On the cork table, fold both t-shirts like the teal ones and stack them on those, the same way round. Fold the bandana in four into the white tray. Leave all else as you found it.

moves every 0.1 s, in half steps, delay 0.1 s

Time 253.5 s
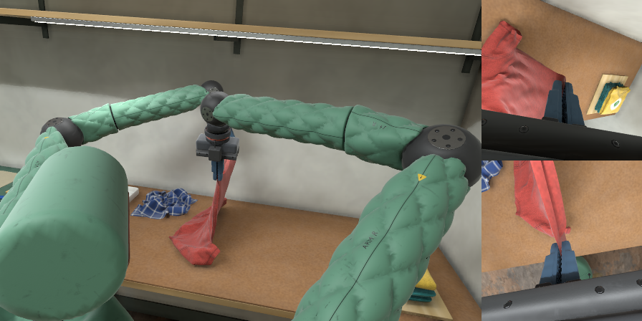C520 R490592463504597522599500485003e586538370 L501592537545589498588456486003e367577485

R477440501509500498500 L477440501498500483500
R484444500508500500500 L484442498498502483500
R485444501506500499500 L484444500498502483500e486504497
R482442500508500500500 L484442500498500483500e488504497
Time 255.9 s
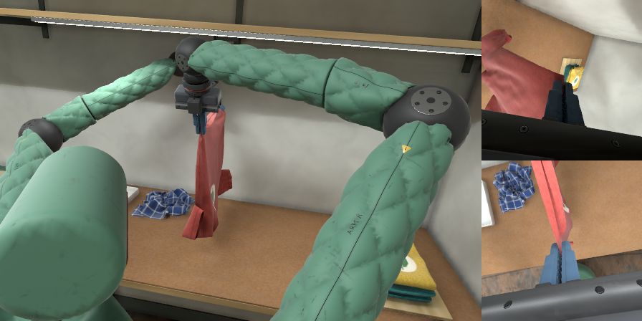C520 R478561465506593536599500485003e573523366 L489560539572570494569428488003e354577481

hold
hold
hold
hold
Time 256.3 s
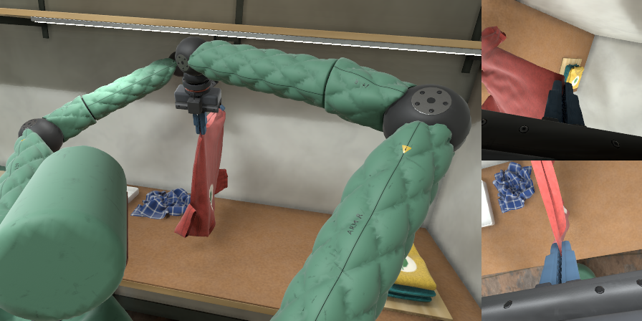C520 R478561465506593536599500485003e573523366 L489560539572570494569428488003e354577481

hold
hold
hold
hold
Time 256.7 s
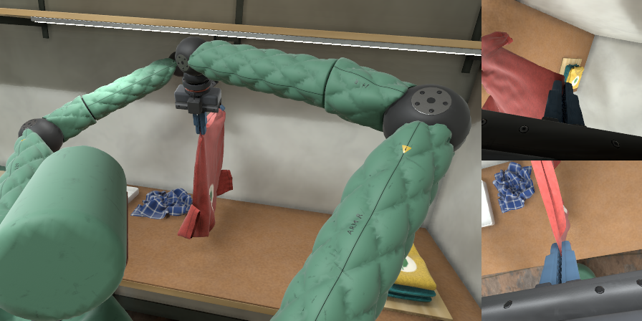C520 R478561465506593536599500485003e573523366 L489560539572570494569428488003e354577481

hold
hold
hold
hold
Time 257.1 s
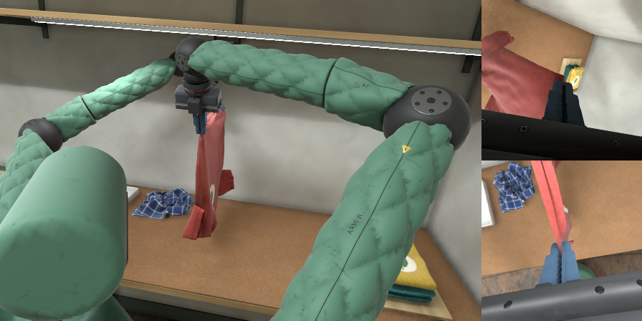C520 R478561465506593536599500485003e573523366 L489560539572570494569428488003e354577481

hold
hold
hold
hold
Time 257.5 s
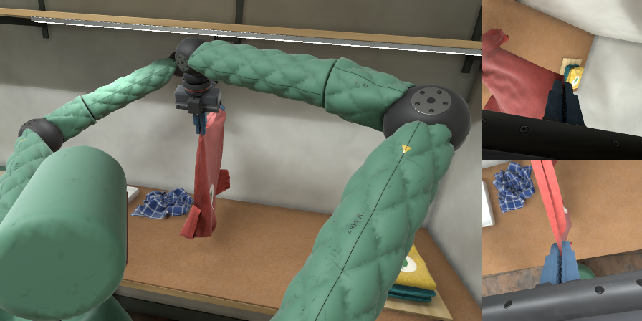C520 R478561465506593536599500485003e573523366 L489560539572570494569428488003e354577481

hold
hold
hold
hold
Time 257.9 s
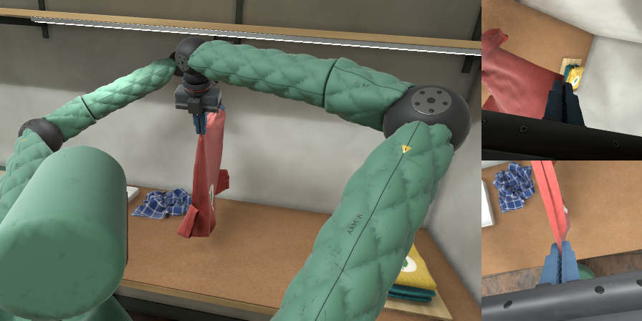C520 R478561465506593536599500485003e573523366 L489560539572570494569428488003e354577481

hold
hold
hold
hold
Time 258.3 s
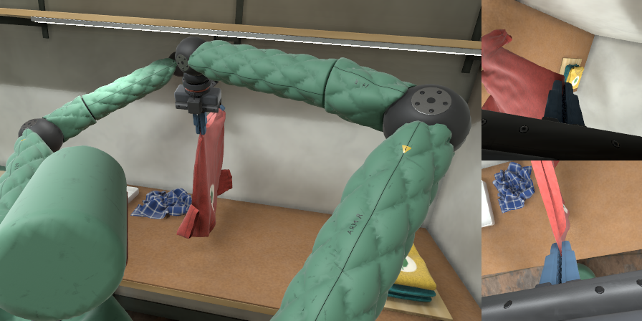C520 R478561465506593536599500485003e573523366 L489560539572570494569428488003e354577481

hold
hold
hold
hold
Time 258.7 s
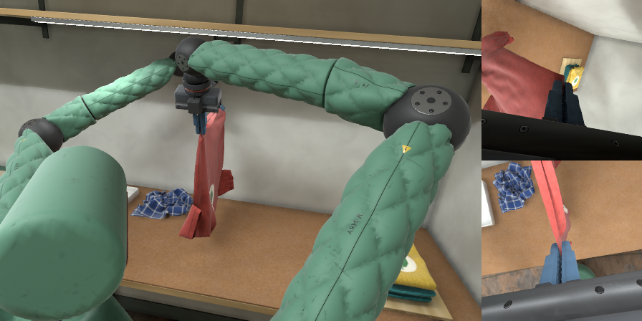C520 R478561465506593536599500485003e573523366 L489560539572570494569428488003e354577481

hold
hold
hold
hold
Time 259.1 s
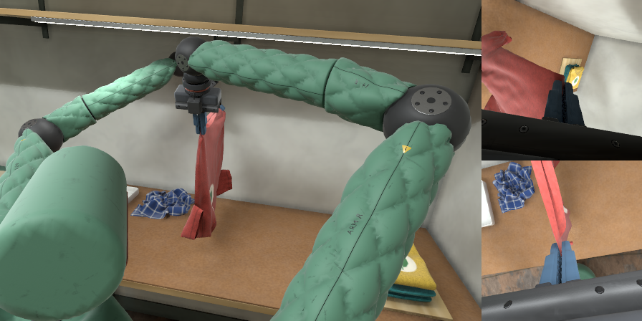C520 R478561465506593536599500485003e573523366 L489560539572570494569428488003e354577481

hold
hold
hold
hold
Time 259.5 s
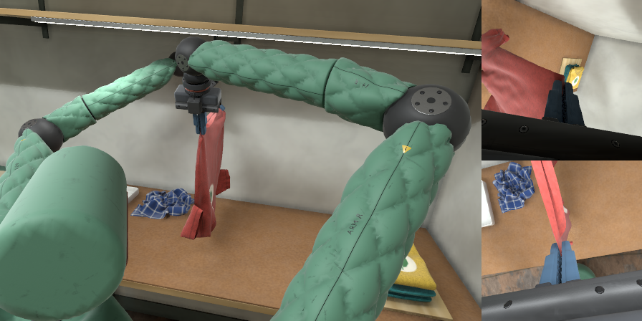C520 R478561465506593536599500485003e573523366 L489560539572570494569428488003e354577481

hold
hold
hold
hold
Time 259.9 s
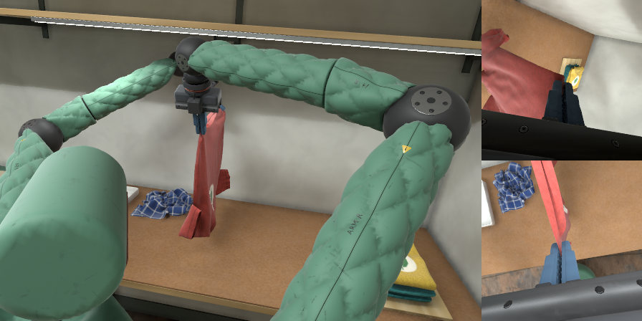C520 R478561465506593536599500485003e573523366 L489560539572570494569428488003e354577481

hold
hold
hold
hold
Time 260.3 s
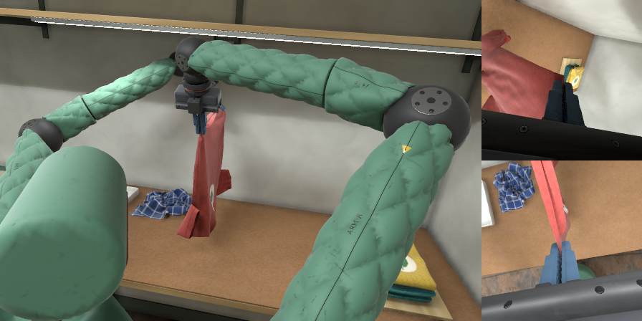C520 R478561465506593536599500485003e573523366 L489560539572570494569428488003e354577481

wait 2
R497498495 L497498497
R476506498 L475506500501500502500
R450516503498500500500 L450514505501500504500
R433522507496500499500 L435518507501500506500e469516493
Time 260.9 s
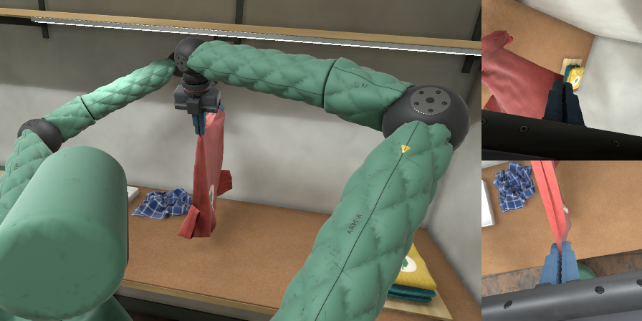C520 R476561465505593537599500485003e572523367 L487561539571570494569429488003e352578481

R439522506496500501500 L441522507501500506500e471512491
R478524499496500501500 L478524499502500509500
R518528494e513520513 L516528493502500511500
R539530491498500501500e525522506 L540530489503500513500
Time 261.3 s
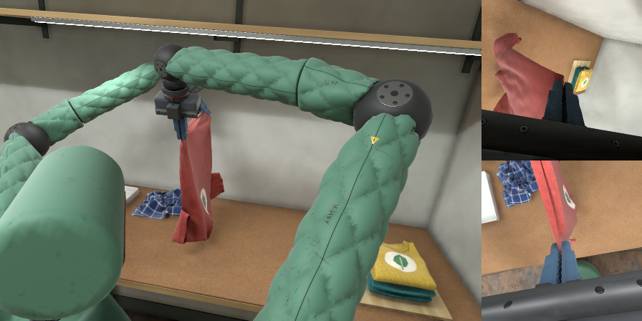C520 R464567467506594533599499485003e565523374 L475566541568573495572432488003e345580479

R537532490e525524508 L537532490504500511500
R529532492496500501500e522526509 L529532492502500511500
R527532492e524528510 L526532494502500511500
R533534491496500501500e530530505 L534532494501500513500
